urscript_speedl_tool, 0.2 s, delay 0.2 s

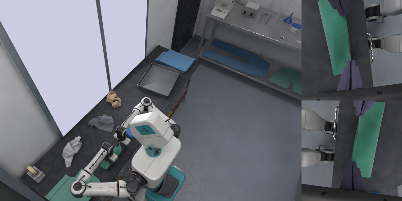R -134 1570 761, 1 100 -1, -84 2 55, 1. L -217 1569 635, 0 100 0, 84 0 -54, 2. Base. Camera 1639, 4 78 62, 100 -6 0

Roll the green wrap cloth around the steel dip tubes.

speedl(in_tool([0.001, -0.039, 0.060, 0.00, 0.00, 0.00]), a=5) # right
rq_move(255) # right
speedl(in_tool([-0.001, 0.040, 0.061, 0.00, 0.00, 0.00]), a=5) # left
rq_move(255) # left
set_base([0.000, 0.000, 0.00])
